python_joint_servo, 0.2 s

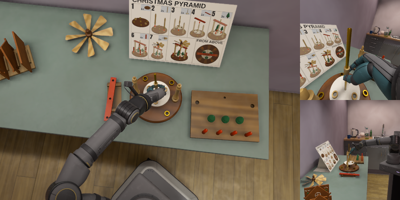R joints -30 63 -90 121 55 25 67, 335 -383 173, 44 -43 -79, -69 -72 2, 3, tips 11 29 104, 13 52 105, 6 38 53. Torso joints 593. Base. Camera 124 -114 1192, 18 -20 -96, -76 -65 -1
arm.servo_j([-0.518, 1.105, -1.564, 2.110, 0.955, 0.442, 1.163])
arm.gripper.move(0.003)
arm.move_thumb(0.011, 0.029, 0.104)
arm.move_index(0.013, 0.052, 0.105)
arm.move_middle(0.006, 0.038, 0.053)
torso.move(0.593)
base.move(0.000, 0.000, 0.000)

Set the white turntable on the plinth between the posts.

arm.servo_j([-0.521, 1.127, -1.572, 2.101, 0.949, 0.465, 1.191])
arm.gripper.move(0.000)
arm.move_thumb(0.013, 0.042, 0.100)
arm.move_index(0.015, 0.039, 0.100)
